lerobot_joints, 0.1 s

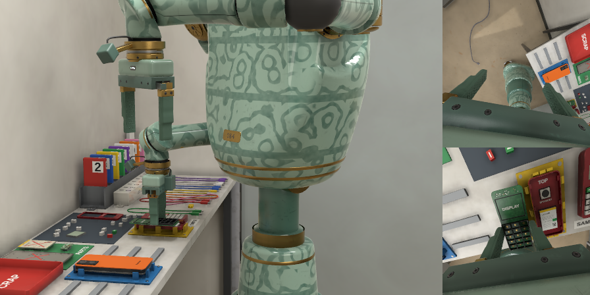R joints -33 -3 13 123 38 -106 71, 156 -295 59, 1 0 -100, -77 -64 0, 49. L joints 90 34 -89 102 124 -109 103, 442 135 360, 0 0 -100, 0 -100 0, 110. Torso joints 499. Base. Camera 1001 1070 503, -60 -78 -16, -79 61 0
{"right_j1.pos": -33.3, "right_j2.pos": -3.4, "right_j3.pos": 12.9, "right_j4.pos": 122.8, "right_j5.pos": 38.1, "right_j6.pos": -106.0, "right_j7.pos": 71.5, "right_grip.pos": 45, "left_j1.pos": 89.9, "left_j2.pos": 33.7, "left_j3.pos": -89.4, "left_j4.pos": 101.7, "left_j5.pos": 123.7, "left_j6.pos": -109.4, "left_j7.pos": 103.2, "left_grip.pos": 100, "t1.pos": 498.9, "forward.pos": 0.0, "left.pos": 0.0, "turn_left.pos": 0.0}

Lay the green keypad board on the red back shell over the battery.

{"right_j1.pos": -40.1, "right_j2.pos": 2.0, "right_j3.pos": 16.9, "right_j4.pos": 122.6, "right_j5.pos": 42.8, "right_j6.pos": -98.9, "right_j7.pos": 65.7, "right_grip.pos": 39, "left_j1.pos": 89.7, "left_j2.pos": 33.7, "left_j3.pos": -89.4, "left_j4.pos": 101.6, "left_j5.pos": 123.5, "left_j6.pos": -109.3, "left_j7.pos": 103.1, "left_grip.pos": 100, "t1.pos": 499.7, "forward.pos": -0.1, "left.pos": -0.1, "turn_left.pos": 0.0}
